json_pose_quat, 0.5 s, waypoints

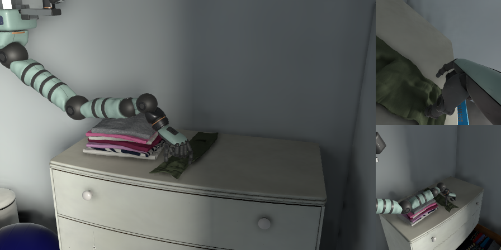R 759 -118 883, 2 -3 -100, 99 -12 2, 53, tips 15 -1 124, 24 90 126, 5 44 74, -11 40 66, -27 38 60. Base. Camera 1130 -1313 1447, -26 91 -32, 96 27 1
{"arm": {"position": [0.759, -0.118, 0.883], "rotation": [0.017, 0.749, 0.662, -0.004], "gripper": 0.053, "thumb": [0.015, -0.001, 0.124], "index": [0.024, 0.090, 0.126], "middle": [0.005, 0.044, 0.074], "ring": [-0.011, 0.040, 0.066], "little": [-0.027, 0.038, 0.060]}, "base": [0.000, 0.000, 0.000]}

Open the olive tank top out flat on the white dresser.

{"arm": {"position": [0.756, -0.072, 0.943], "rotation": [0.033, 0.741, 0.670, 0.028], "gripper": 0.040, "thumb": [0.015, 0.009, 0.124], "index": [0.024, 0.082, 0.126], "middle": [0.005, 0.044, 0.075], "little": [-0.027, 0.037, 0.060]}}
